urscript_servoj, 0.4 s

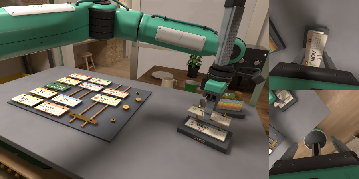R joints 118 27 -90 102 -63 97 -103, 497 -60 334, 0 0 -100, 0 -100 0, 110. L joints 97 20 -106 67 102 -80 -24, 726 125 95, 0 0 -100, -94 -35 0, 57. Torso joints 618. Base. Camera 269 -131 387, 48 76 -43, 86 -51 4
servoj([2.0629, 0.4697, -1.5693, 1.7849, -1.0945, 1.6919, -1.7966]) # right
rq_move(0) # right
servoj([1.7010, 0.3540, -1.8468, 1.1740, 1.7747, -1.4037, -0.4258]) # left
rq_move(123) # left
set_torso([0.618])
set_base([0.000, 0.000, 0.0000])

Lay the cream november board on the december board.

servoj([1.6394, 0.3466, -1.8512, 1.1603, 1.7350, -1.3583, -0.4252]) # left
rq_move(148) # left
set_base([0.000, 0.000, -0.0002])
